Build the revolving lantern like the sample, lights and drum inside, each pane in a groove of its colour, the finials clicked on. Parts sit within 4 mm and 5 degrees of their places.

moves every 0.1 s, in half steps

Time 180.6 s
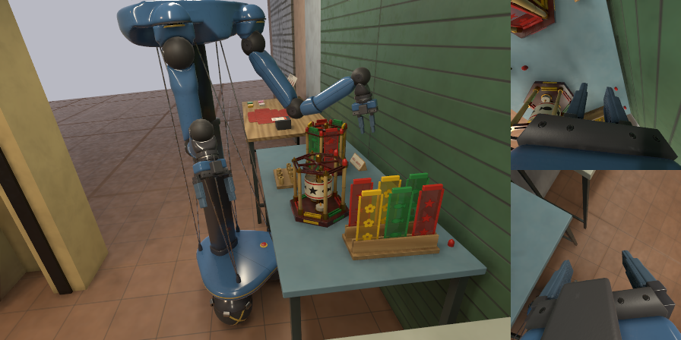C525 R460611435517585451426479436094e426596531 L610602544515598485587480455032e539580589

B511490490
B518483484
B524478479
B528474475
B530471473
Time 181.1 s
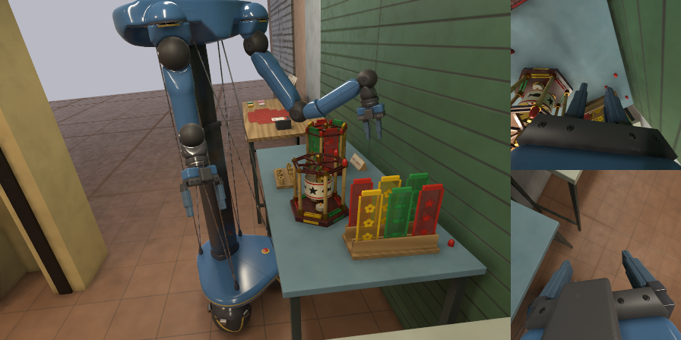C525 R452611420514585450422478442094e424596518 L609602519514598484584480449032e541580568

B530471472
B528473473
B525476476
B520481481
B514487487
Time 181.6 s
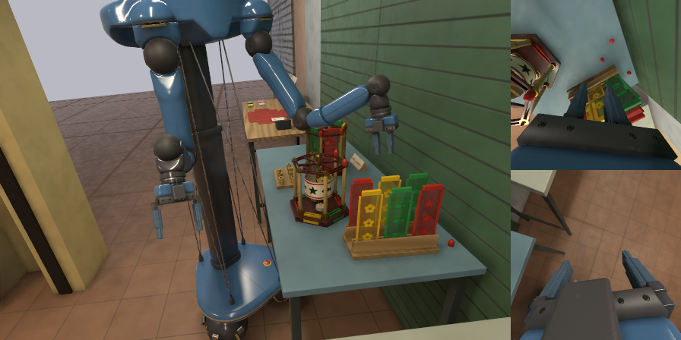C525 R438611399509585449417479449094e420596500 L604602483513598483578480441032e541580539

B507494494
B504497497
B506496495
L499498504 B513492490
B521487484
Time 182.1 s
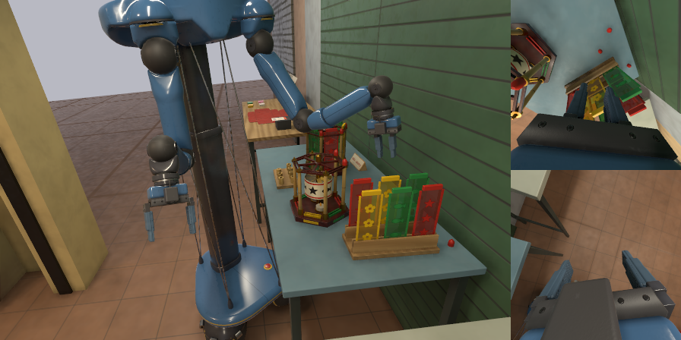C525 R435610396508585448415478452094e419596495 L602601475512598482577479439032e541580531

B527483480
B531480478
B532479476
B532479476
B530480477
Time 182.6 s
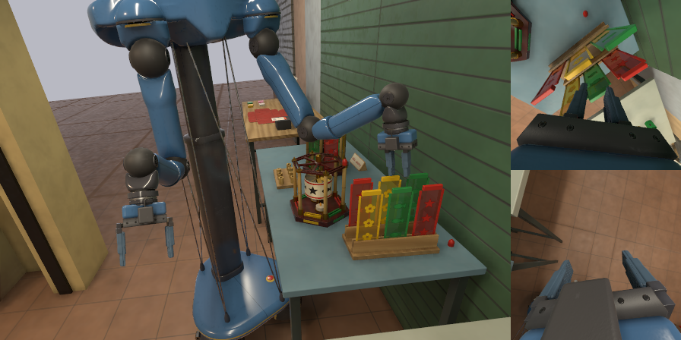C525 R424611375503585448411479459094e417596478 L598602440511598482571480433032e542580503

B528482479
B524484481
B519488485
B513492490
B506496495
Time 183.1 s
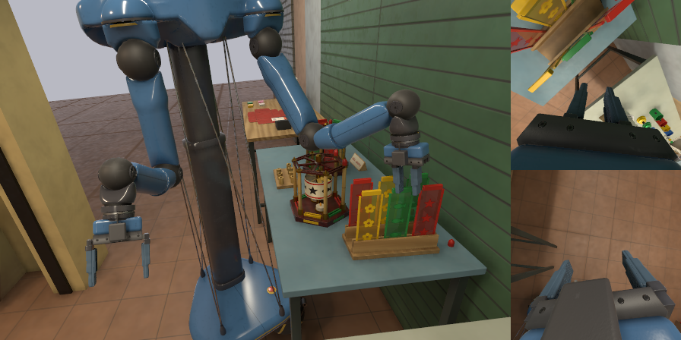C525 R415611362500586448409479465094e415596465 L592602415509598481567480428032e540580482

hold
hold
hold
hold
hold
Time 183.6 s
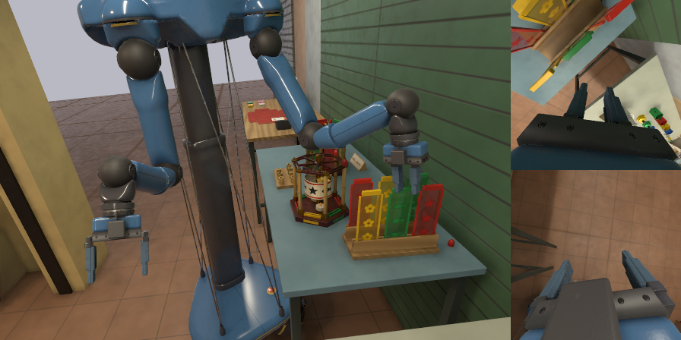C525 R414610364500585448409478465094e414596466 L592602417509598481567479428032e540580482

hold
hold
hold
hold
L517498516501500498500
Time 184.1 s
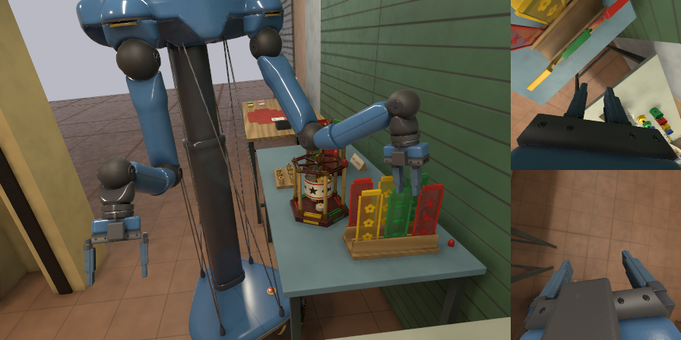C525 R414611363500585448409479465094e414596465 L592602416509598481566480428032e540580482

L535500530503500495500
L552500548505500495500
L566500563506500492500
L573498574506500492500
L574496578508500492500
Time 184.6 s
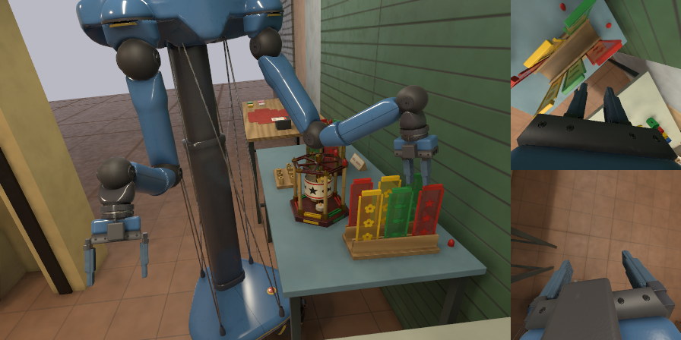C525 R414611363500585448409479465094e414596465 L607602430515598485565479427032e545580487

L570494579508502492500
L566494580509502494500
L565502582511500495500
L563514583513500495500
L556532580514500496500
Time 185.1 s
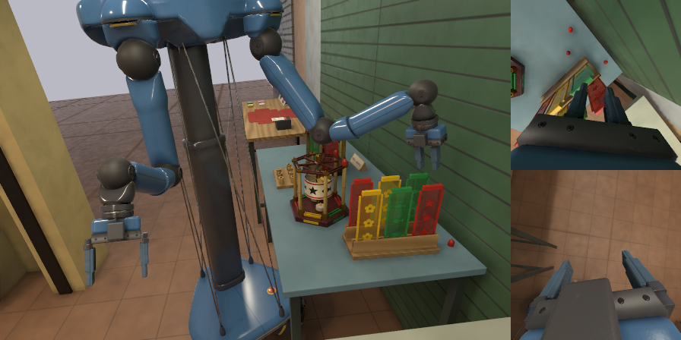C525 R414611363500585448409479465094e414596465 L624602451520598493563482425032e552579494

L546550575514500496500
L536570565512500497500
L525582555512500499500
L515590548512502499500
L509592543512502497500
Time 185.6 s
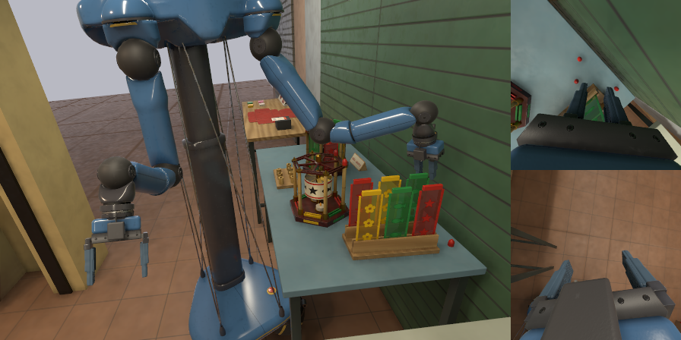C525 R414611363500585448409479465094e414596465 L635620469521598505563490423032e551581500

L506594540512500497500
L502594539510500497500
L500594539510502497500
L499590537510502497500
L500574531508502498500
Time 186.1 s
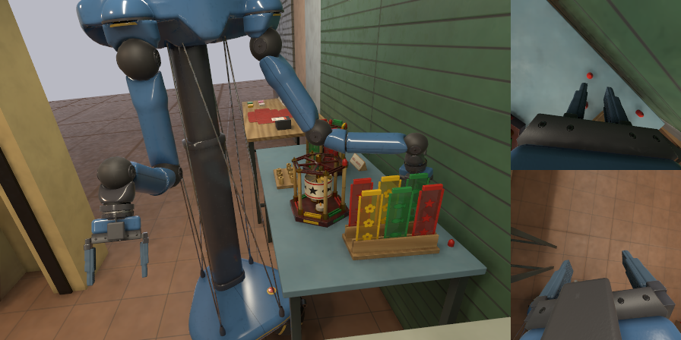C525 R414611363500585448409479465094e414596465 L636646480523596515562497421032e549584504

L498554525506502498500
L497532513
L498516507501500498500
hold
hold
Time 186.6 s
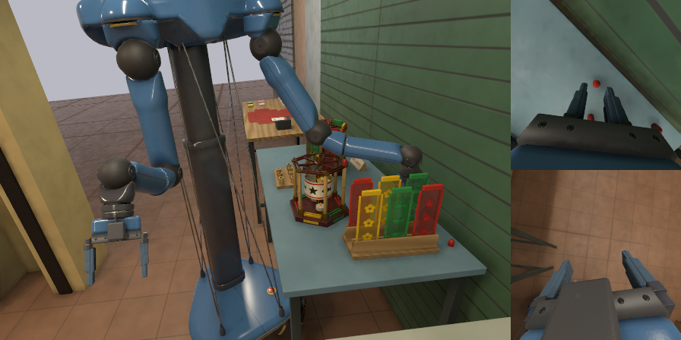C525 R414611363500585448409479465094e414596465 L635657485525595518561499421032e549584504

hold
hold
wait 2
L504512501
L509526502502500501500
L512536505
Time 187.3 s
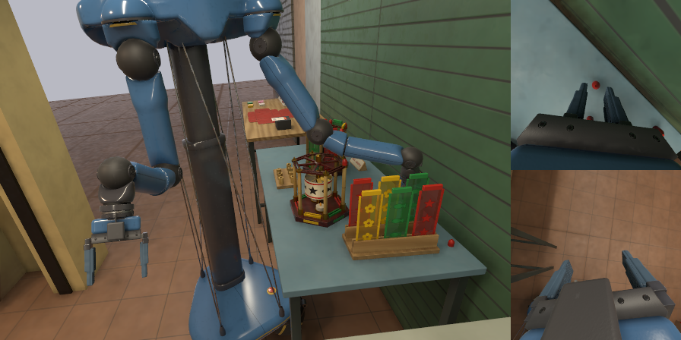C525 R414611363500585448409479465094e414596465 L636660485524595519561500421032e551582503

L510538506
L508534506
L507524504
L503512503
hold
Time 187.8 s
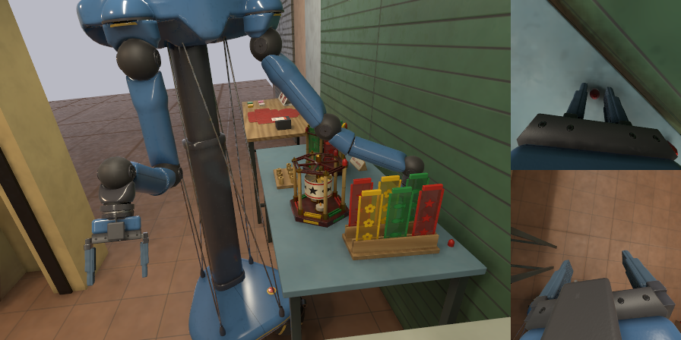C525 R414611363500585448409479465094e414596465 L639668486524595519561501421032e557578502

hold
L498500501500500500468
hold
hold
hold
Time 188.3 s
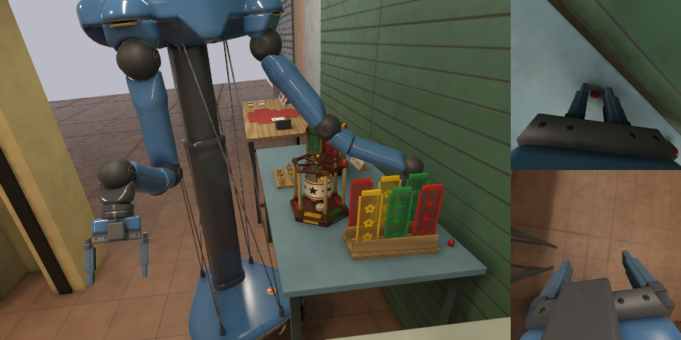C525 R414611363500585448409479465094e414596465 L638668487524595519561501421023e557579502

L500498500
hold
hold
hold
L500482500
L498462501501500502500
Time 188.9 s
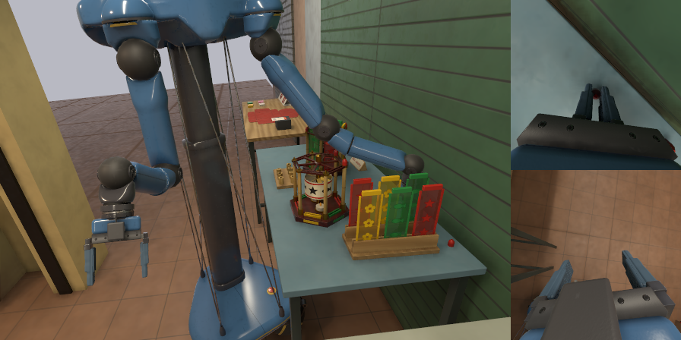C525 R414611363500585448409478465094e414596465 L638665486524595519561501421016e556579502

L488438495506504509500
L473422491514508515500
L450422490516510514500
L430430494515512510500
L418442497509512504500
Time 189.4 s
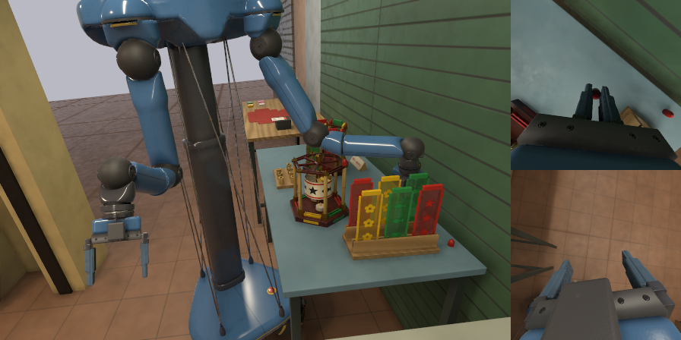C525 R414611363500585448409478465094e414596465 L626646484517594528553515416016e546585503

L416452501504510501500
L427466505502508499500
L447478502502506499500
L471490501502504499500
hold
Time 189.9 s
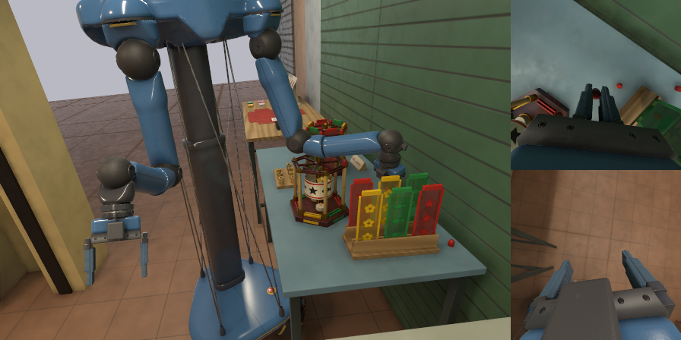C525 R414611363500585448409479465094e414596465 L611639485520594528548516414016e531592508

L500502500
hold
L500498500
R498490501e500490500 L500490500e500490500
R500474500e500474500 L500474500e500474500
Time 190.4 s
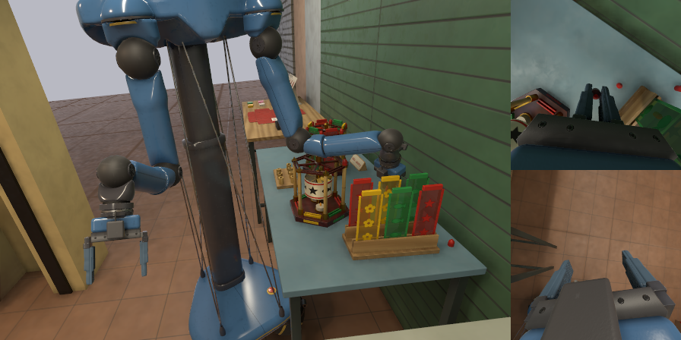C525 R414609363500585448409479465094e414596465 L612637485520594528548516414016e531591508

R500460500e500462500 L500460500e500462500
R500450500e499458496 L500450500e500458500
R500446500e500458494 L500448500e500458500
R500454500e499460498 L500454500e500458500
R500460500e501460502 L500460500e500460500
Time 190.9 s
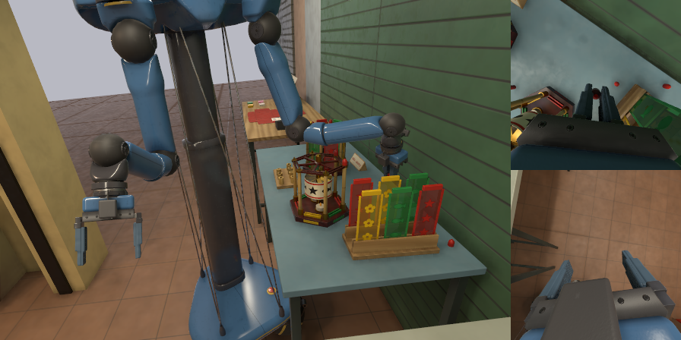C525 R414596363500585448409479465094e414584464 L612624485520594528548516414016e531580508

R500462500e501460502 L500462500e500460500
R500470500e500460506 L501470502e498460501
R501486502e500472508 L501484502e498472501
L498496501
hold
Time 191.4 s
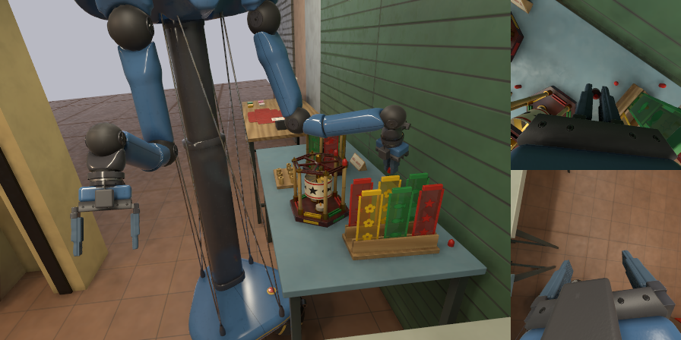C525 R414591363500585448409479465094e414576466 L611619485520594528548516414016e531572508

hold
hold
L481494497498504501500
R498498501 L455486495498508499500
L430480494495512497500
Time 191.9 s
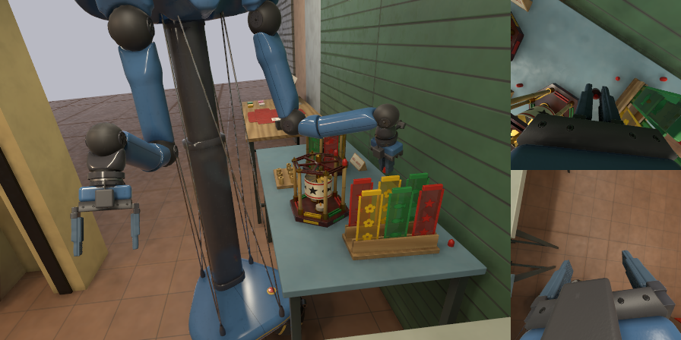C525 R414591363500585448409478465094e414576465 L607618484521594527545515412016e526573510

L411474492493516498500
L401472493494518500500
L400472491494520500500
L400472491494520500500
L401472493494518500500
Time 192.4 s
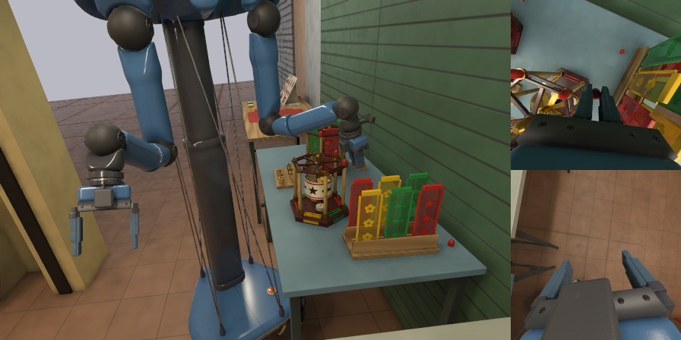C525 R414591363500585448409479465094e414576465 L581610482527595517529508405016e506576522

L399470493492520500500
L401470495492520500500
L406472496492520500500
L418480497494520500500
L451500496494514500500
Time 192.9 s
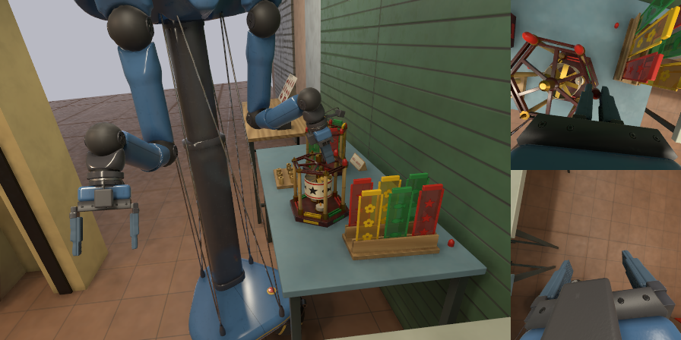C525 R414591363500585448409479465094e414576465 L553603480531595504509501400016e494574540

L481518497496508501500
L496522499
L500516500
L501508498
hold
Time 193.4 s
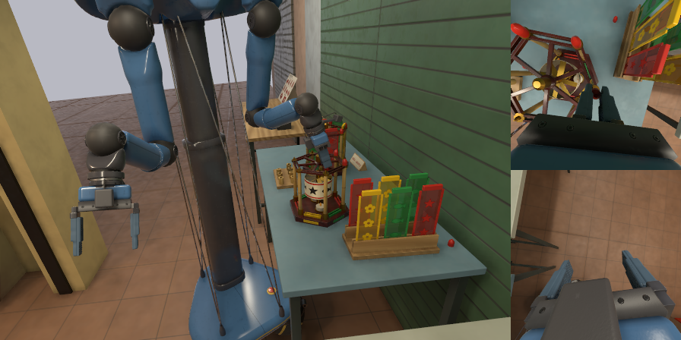C525 R414591363500585448409478465094e414576465 L552607480530595502507500400016e492573543

hold
hold
hold
hold
L501504502
L501508502
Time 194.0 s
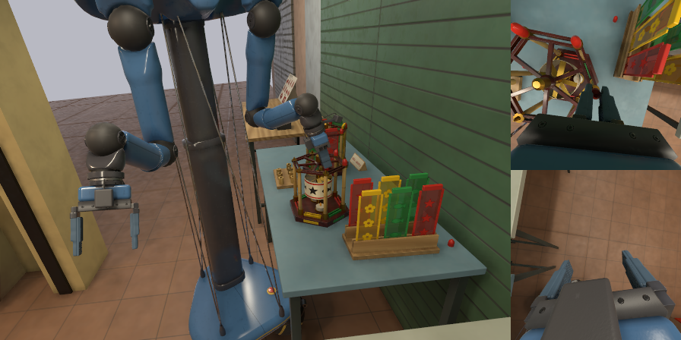C525 R414591363500585448409479465094e414576465 L552607480530595502507500400016e492573543

L498510501
L498510501
L500510500
L500510500
L500510500
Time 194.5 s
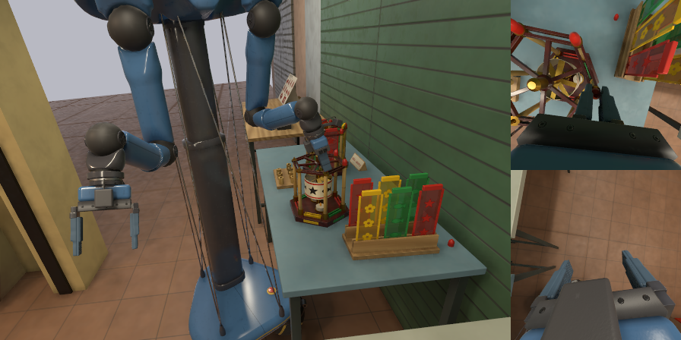C525 R414591363500585448409479465094e414576465 L552610480530595502507500400016e492572544

L500510500
L501508502
L501508502
L500510500
L500510500
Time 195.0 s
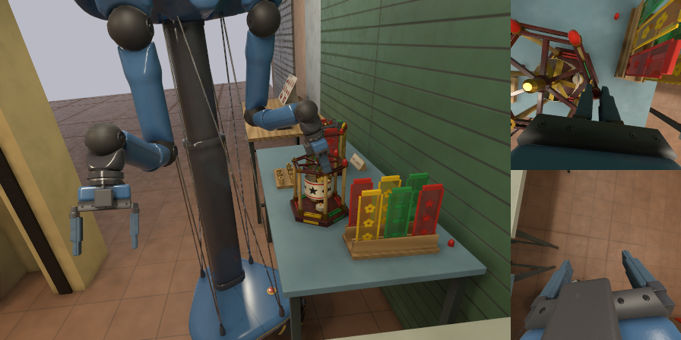C525 R414591363500585448409479465094e414576465 L552612480531595502507499400016e491572545

L498514501
L499518502
L501522502
L501526502
L502500501501500502500
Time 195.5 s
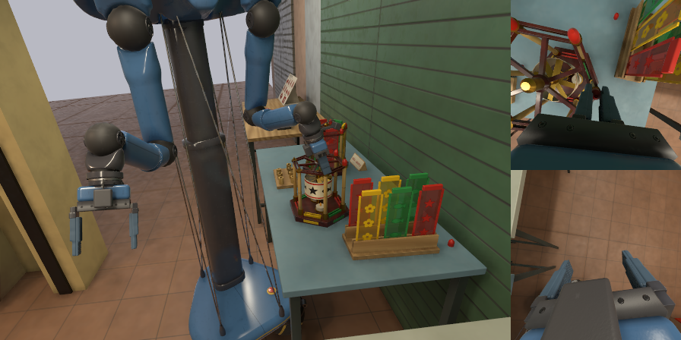C525 R414591363500585448409479465094e414576465 L552613480531595502507499400016e491572545

hold
hold
hold
hold
L498498501499500498500
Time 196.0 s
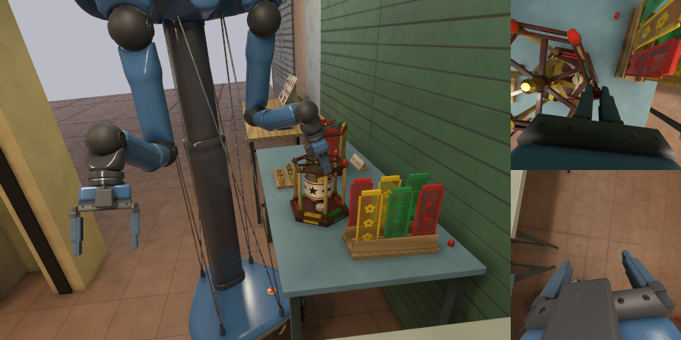C525 R414591363500585448409479465094e414577465 L552613480531595502507499400016e491572545

L498498501499500498516
L500498500500500500500
hold
hold
hold
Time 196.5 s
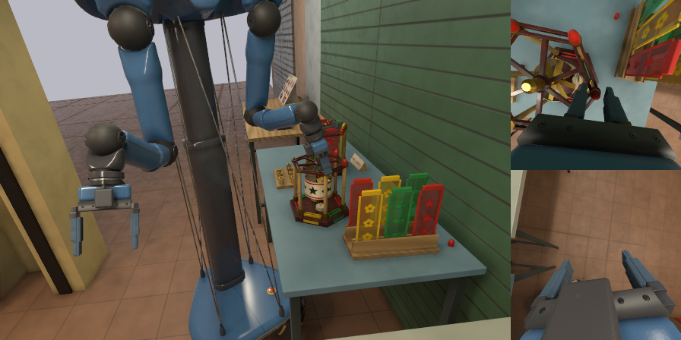C525 R414591363500585448409478465094e414576465 L552613480531595502507499400031e491572545

L498500501
hold
hold
hold
L494482500
L487462499
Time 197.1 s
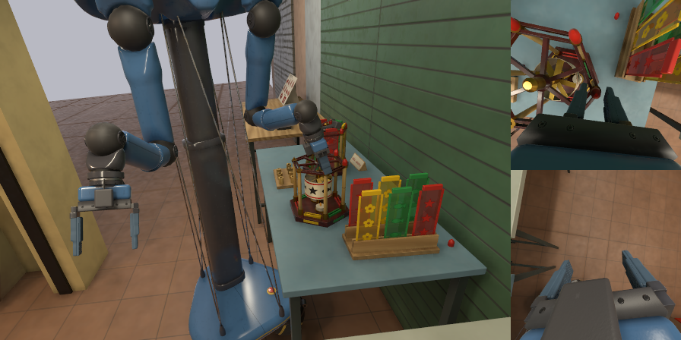C525 R414591363500585448409479465094e414576465 L552612480531595502507500400032e491572545

L485452500
L489454499
L514474498502502501500
L545498498504506501500
L573518495504506499500
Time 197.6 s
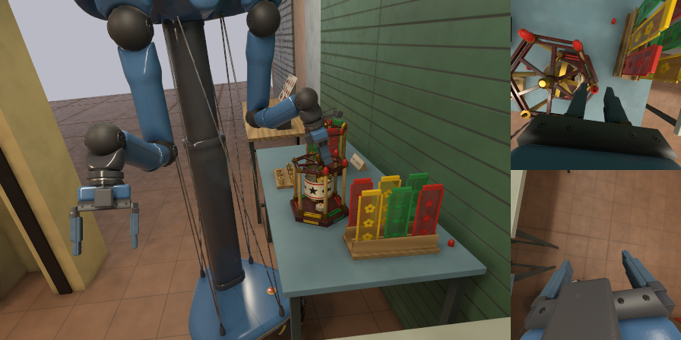C525 R414591363500585448409479465094e414576465 L554603480531595502505501400032e493574541

L588530489504506499500
L588542487502506499500
L585554486500506500500
L579562487500506500500
L578566490499506498500
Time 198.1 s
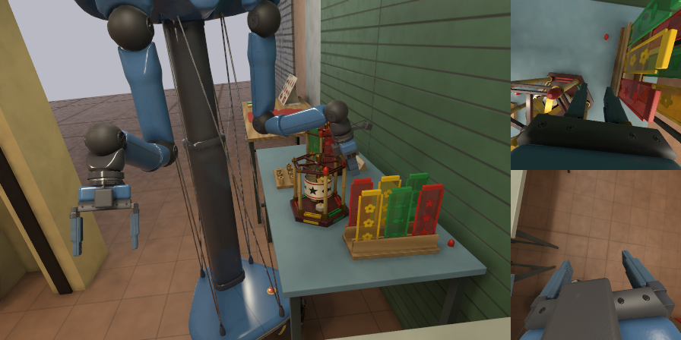C525 R414591363500585448409479465094e414576465 L575614477530595502500503400032e501576527

L577568494499506498500
L576570499498508499500
L572572500498508499500
L570574500498506499500
L570574500498506499500
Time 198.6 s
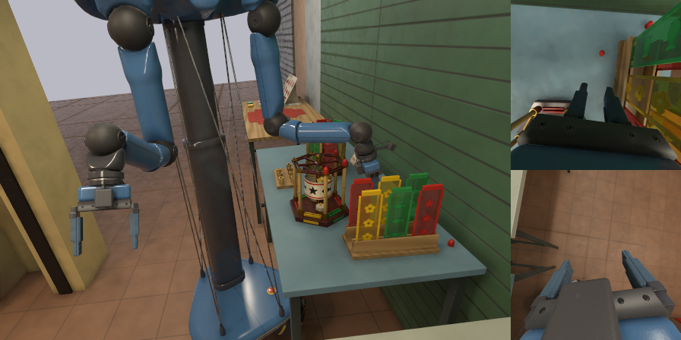C525 R414591363500585448409479465094e414576465 L596633476530595500494502400032e512576518

L568574499498506499500
L566572493498506499500
L561568488499506498500
L548554487
L534538487500504500500
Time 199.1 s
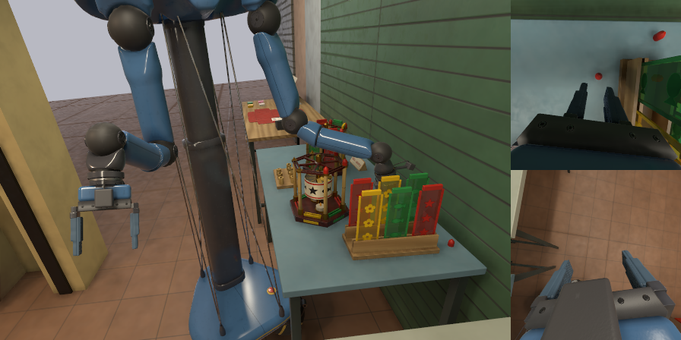C525 R414591363500585448409479465094e414576465 L616654474531595497488501401032e530573510

L518520491
L507508496
hold
hold
hold
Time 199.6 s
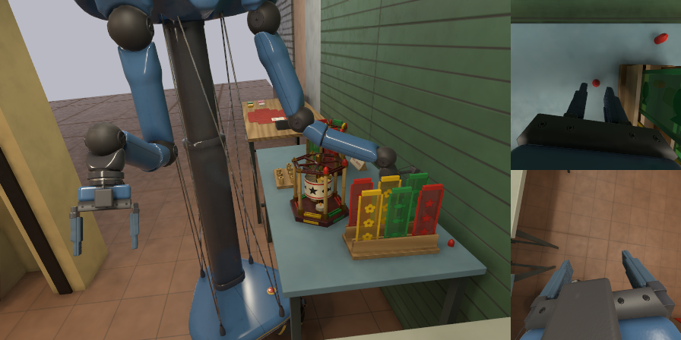C525 R414591363500585448409479465094e414576465 L618657473531595496487501401032e534571508

hold
hold
L506514498498500499500
L510530497
L512538497
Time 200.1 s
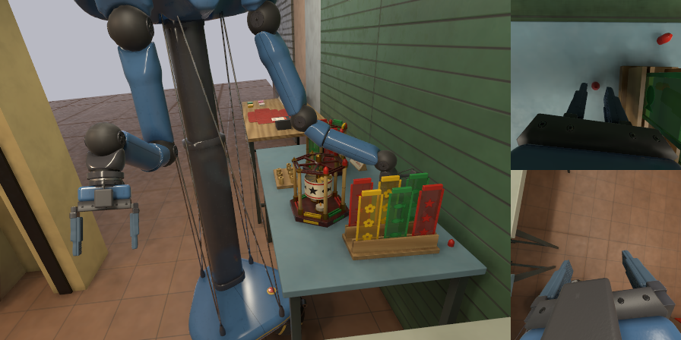C525 R414591363500585448409479465094e414576465 L619661473531595496487500401032e536570507

L514538496
L512532499
L508522500
L502510499
L500502500
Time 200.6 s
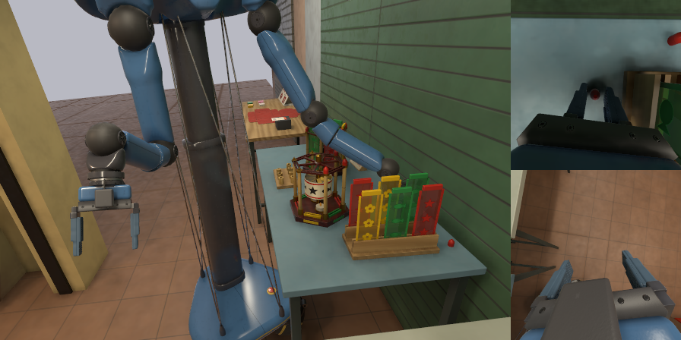C525 R414591363500585448409478465094e414576465 L622668472531595495487500401032e545566503

hold
L500498500500500500468
hold
hold
hold
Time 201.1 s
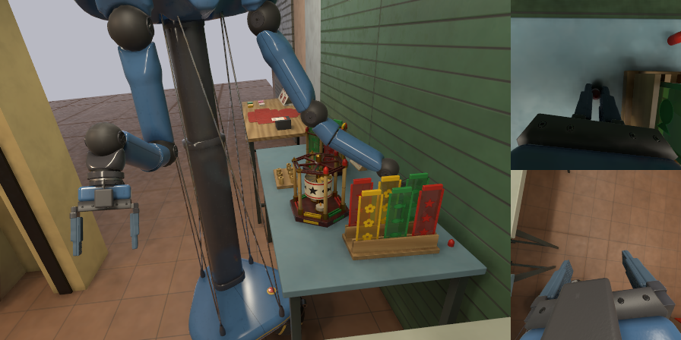C525 R414591363500585448409479465094e414576465 L622668472531595495487500401017e545566503

hold
hold
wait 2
L500488500
L498474501
L497458503498502501500
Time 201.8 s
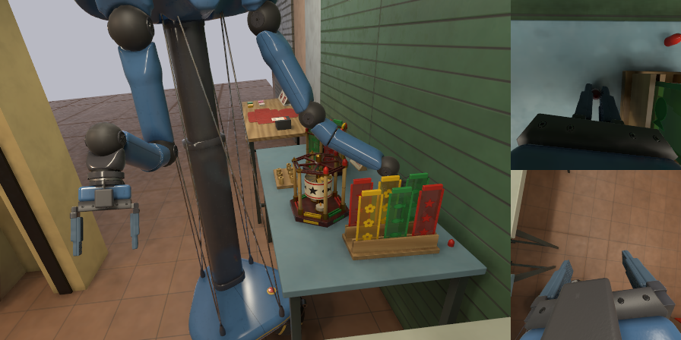C525 R414591363500585448409478465094e414576465 L622665472531595496487500401017e542567505

L493444504498504499500
L481436507498504499500
L471430508498506499500
L460426506498506501500
L450424505498506501500
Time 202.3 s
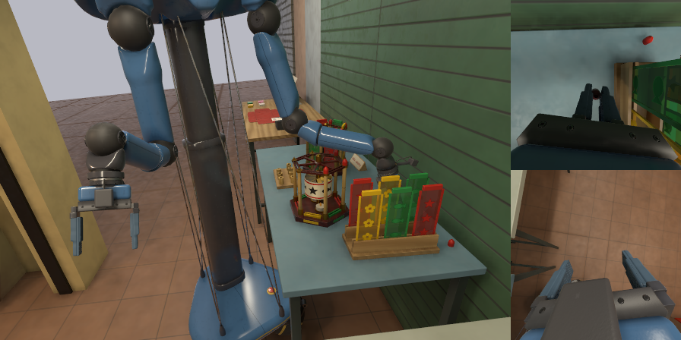C525 R414591363500585448409478465094e414576465 L615647474532595492482497402017e526574512

L444422500500506500500
L445424496501506502500
L447428493501506502500
L448432493502506501500
L457446495502504501500
